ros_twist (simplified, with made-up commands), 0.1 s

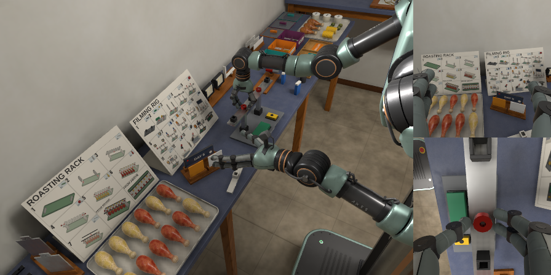R 621 -187 170, 0 0 -100, 100 -3 0, 31, tips 0 -24 145, 12 24 147, -12 24 147. L 452 238 383, 98 -7 -18, -10 -99 -11, 126, tips 0 75 145, 12 -74 147, -12 -74 147. Base. Camera 157 747 1000, 43 -58 -69, -86 -51 -11

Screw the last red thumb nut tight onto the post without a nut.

right_twist: {linear: {x: 0.000, y: 0.000, z: 0.000}, angular: {x: 0.00, y: 0.01, z: 2.00}}
right_gripper: {position: 0.031}
right_thumb: {thumb_x: 0.000, thumb_y: 0.000, thumb_z: 0.000}
right_index: {index_x: 0.000, index_y: 0.000, index_z: 0.000}
right_middle: {middle_x: 0.000, middle_y: 0.000, middle_z: 0.000}
left_twist: {linear: {x: 0.000, y: 0.000, z: 0.000}, angular: {x: 0.00, y: 0.00, z: 0.00}}
left_gripper: {position: 0.126}
left_thumb: {thumb_x: 0.000, thumb_y: 0.000, thumb_z: 0.000}
left_index: {index_x: 0.000, index_y: 0.000, index_z: 0.000}
left_middle: {middle_x: 0.000, middle_y: 0.000, middle_z: 0.000}
cmd_vel: {linear: {x: 0.000, y: 0.000}, angular: {z: 0.00}}
